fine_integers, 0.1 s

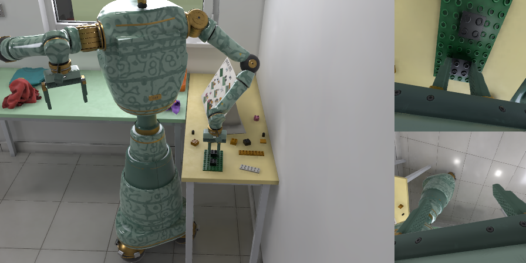R 361 -391 527, 1 0 -100, 0 -100 0, 110. L 246 260 34, 0 0 -100, -48 -88 0, 30. Base. Camera 1621 -495 1233, -74 36 -57, 42 91 2
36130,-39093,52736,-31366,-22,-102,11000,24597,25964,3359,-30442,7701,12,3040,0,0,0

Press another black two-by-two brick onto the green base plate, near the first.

36120,-39078,52743,-31365,-23,-99,11000,24521,26007,3135,-30444,7709,5,0,17,17,-5
